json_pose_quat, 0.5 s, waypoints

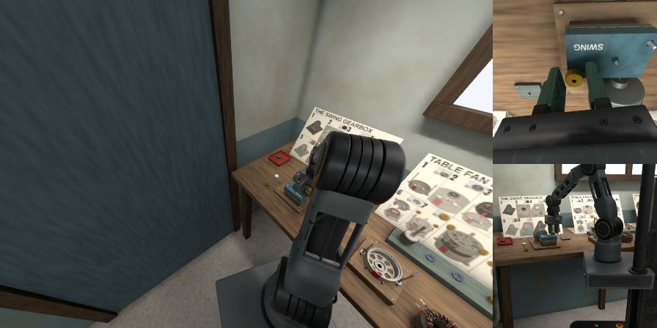R 360 -245 90, 0 0 -100, 88 48 0, 29. Base. Camera 19 141 650, 70 -22 -68, -30 -95 0
{"arm": {"position": [0.360, -0.245, 0.090], "rotation": [0.001, 0.509, 0.861, 0.001], "gripper": 0.029}, "base": [0.000, 0.000, 0.000]}

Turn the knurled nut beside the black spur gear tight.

{"arm": {"position": [0.359, -0.245, 0.091], "rotation": [0.001, 0.510, 0.860, 0.001], "gripper": 0.000}}
